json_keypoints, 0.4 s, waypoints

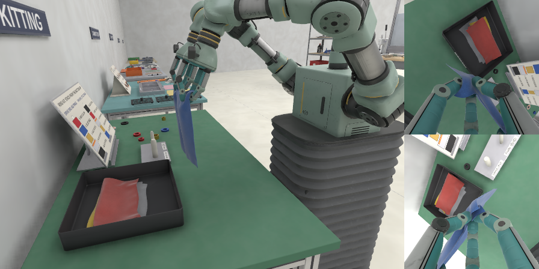R 589 -66 329, 42 -1 -91, -91 1 -42, 1, tips 0 -8 148, 7 6 148, -7 6 148. L 590 97 329, 42 0 -91, 91 -1 42, 0, tips 0 8 148, 6 -6 148, -5 -4 149. Base. Camera 689 774 481, -19 -91 -37, -97 22 -5
{"right": {"points": [539.4, -65.2, 438.5, 599.2, -66.2, 333.9, 579.6, -66.0, 325.0], "thumb": [0.0, -7.8, 147.8], "index": [7.2, 5.6, 147.9], "middle": [-6.8, 6.4, 148.4]}, "left": {"points": [539.0, 97.1, 437.7, 599.0, 96.5, 333.3, 580.9, 96.7, 324.8], "thumb": [0.0, 8.4, 148.5], "index": [5.6, -5.7, 147.9], "middle": [-5.1, -4.3, 148.9]}, "base": [0.0, 0.0, 0.000]}

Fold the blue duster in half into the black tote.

{"right": {"points": [538.9, -67.0, 438.8, 606.0, -67.7, 337.6, 572.0, -67.3, 322.0], "thumb": [0.0, 12.3, 136.0], "index": [-15.9, -8.8, 130.5], "middle": [17.2, -9.3, 129.9]}, "left": {"points": [538.3, 95.5, 438.1, 607.8, 95.1, 338.2, 570.9, 95.5, 320.9], "thumb": [0.0, -12.8, 136.4], "index": [-16.3, 9.8, 130.5], "middle": [20.3, 11.8, 129.7]}, "base": [33.7, 62.3, -0.001]}
